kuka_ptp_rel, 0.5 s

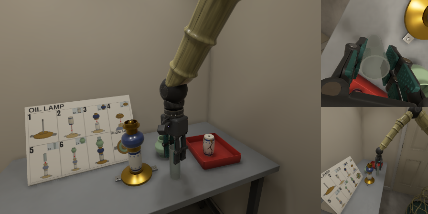R joints 133 0 10 100 -13 -33 92, 762 -131 100, 1 0 -100, 96 27 1, 37. Torso joints 558. Base. Camera 352 82 422, 88 -36 -30, -39 -92 -5

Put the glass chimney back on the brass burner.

PTP_REL {A1 3.40, A2 0.19, A3 0.45, A4 0.18, A5 0.94, A6 -3.18, A7 -0.55}
GRIP(31.4)
